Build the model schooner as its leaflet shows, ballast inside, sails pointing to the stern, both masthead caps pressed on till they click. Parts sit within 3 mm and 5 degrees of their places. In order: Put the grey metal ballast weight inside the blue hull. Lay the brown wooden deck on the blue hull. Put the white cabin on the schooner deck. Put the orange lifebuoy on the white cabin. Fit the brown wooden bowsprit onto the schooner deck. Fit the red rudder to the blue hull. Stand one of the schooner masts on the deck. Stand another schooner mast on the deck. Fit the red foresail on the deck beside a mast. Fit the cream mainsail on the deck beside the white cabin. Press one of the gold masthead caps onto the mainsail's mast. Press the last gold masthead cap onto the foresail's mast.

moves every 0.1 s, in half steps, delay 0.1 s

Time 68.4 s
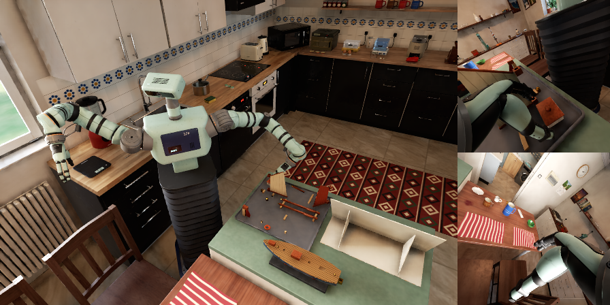C536 R336659447500600500529500404080t513490603i518589604m503590605e303637533 L550777560470592527567499574067t513500604i520421605m505421605e536706610

L494502498499500502500
hold
hold
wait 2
L501498498
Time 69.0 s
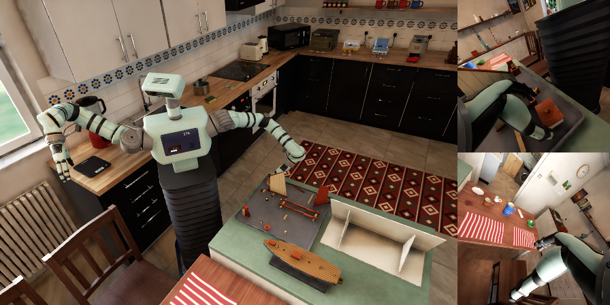C536 R336659447500600500529500404080t513490603i518589604m503590605e303637533 L550777560470591527567500574067t513500604i520421605m505421605e536707610

L499498496
hold
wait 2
L496502501
L492510499
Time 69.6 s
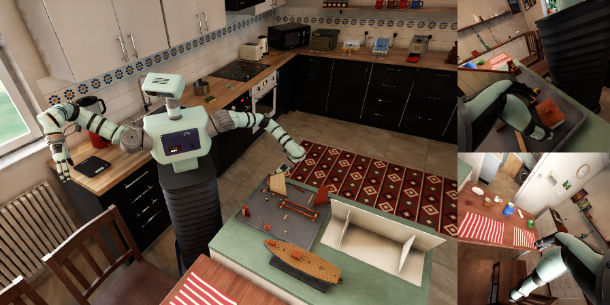C536 R336659447500600500529500404080t513490603i518589604m503590605e303637533 L549777559470591527567500574067t513500604i520421605m505421605e536707610

L487520500
L484528503
L485526506
L490522505
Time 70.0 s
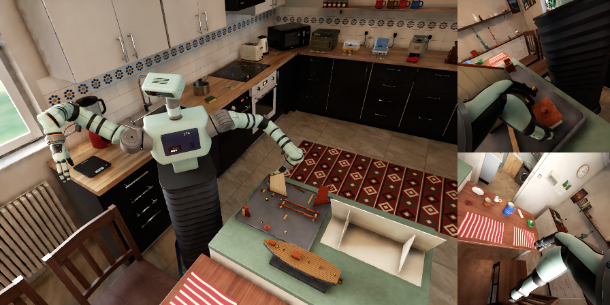C536 R336659447500600500529500404080t513490603i518589604m503590605e303637533 L547783560470591527567500574067t513500604i520421605m505421605e534711610

L494516504
L495508503
L497502501
hold
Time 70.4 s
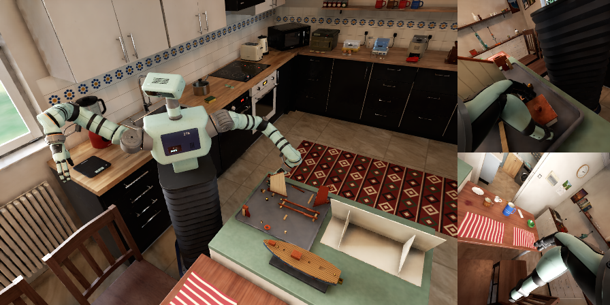C536 R336659447500600500529500404080t513490603i518589604m503590605e303637533 L545786561470591527567500574067t513500604i520421605m505421605e533713610

hold
Lt501493500i498506500m498506500
Lt502481500i498515500m498513500
Li499514500m499512500
Lt502486500i500513500m500511500
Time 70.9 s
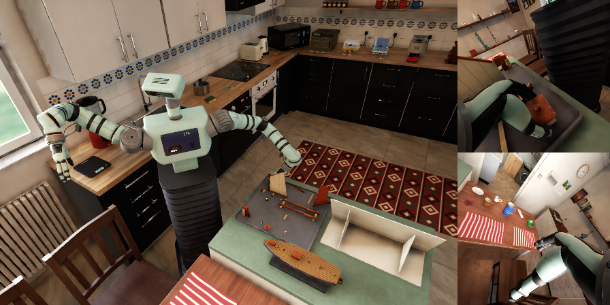C536 R336659447500600500529500404080t513490603i518589604m503590605e303637533 L545786561470591527567500574050t514492605i518428605m504429605e533713610

Lt503479498i500513500m500511500
Lt503474497i500515499m499512499
Li500516498
Lt500474497m500511498
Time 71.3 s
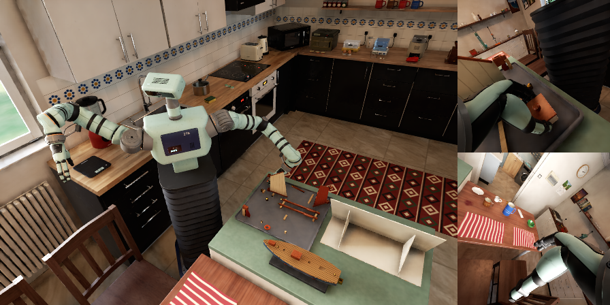C536 R336659447500600500529500404080t513490603i518589604m503590605e303637533 L545786561470591527567500574047t516491605i518430606m503432607e533713610

Lt499473497
hold
hold
hold
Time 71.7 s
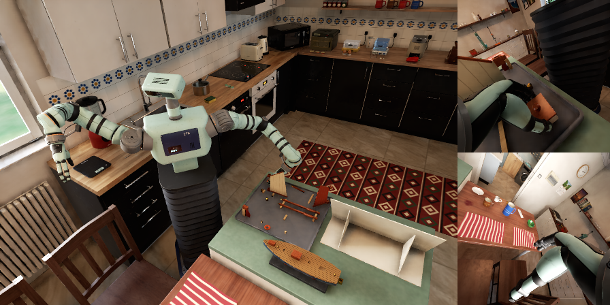C536 R336659447500600500529500404080t513490603i518589604m503590605e303637533 L545786561470591527567500574047t515491606i519430606m503432607e533713610

L500492500
L502486501
L505476504
L509464505500498500500
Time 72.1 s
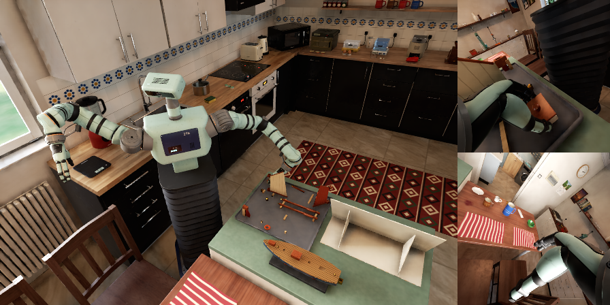C536 R336659447500600500529500404080t513490603i518589604m503590605e303637533 L546785561470591527567500574047t515491606i519430606m503432607e533712610

L522458499498494499500
L535456491498488499500
L554456478497482497500
L568458468497478497500
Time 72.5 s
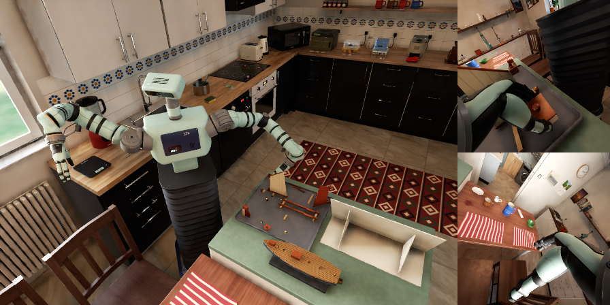C536 R336659447500600500529500404080t513490603i518589604m503590605e303637533 L552776560469592524562500579047t515491606i519430606m503432607e536706611

L574458456497472495500
L573460447496468494500
L567462434496468494500
L560464423496466494500
